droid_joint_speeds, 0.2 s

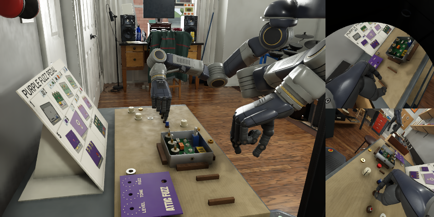R joints 47 53 -56 72 83 -96 -76, 499 -219 43, 0 6 -100, -1 100 6, 0, tips 15 37 125, 16 56 126, 7 44 68, -10 41 61, -21 40 54. L joints -43 68 82 128 -35 -115 -90, 396 225 131, 2 -1 -100, -91 41 -2, 12, tips 15 -28 125, 15 -66 126, 6 -44 74, -10 -40 66, -21 -39 60. Torso joints 487. Base. Camera 669 680 405, -17 -93 -34, -99 17 1

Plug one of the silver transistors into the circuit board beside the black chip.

[-0.03, 0.06, 0.05, 0.03, 0.04, -0.05, 0.08, 1.00, 0.000, 0.000, 0.000, 0.000, 0.000, 0.000, 0.000, 0.000, 0.000, -0.003, 0.008, -0.013, -0.002, 0.005, -0.003, 0.00, 0.00, 0.00, 0.00, 0.00, 0.00, 0.00, 0.87, 0.000, 0.000, 0.000, 0.000, 0.000, 0.000, 0.000, 0.000, 0.000, 0.000, 0.000, 0.000, 0.000, 0.000, 0.000, 0.000, 0.000, 0.000, 0.00]
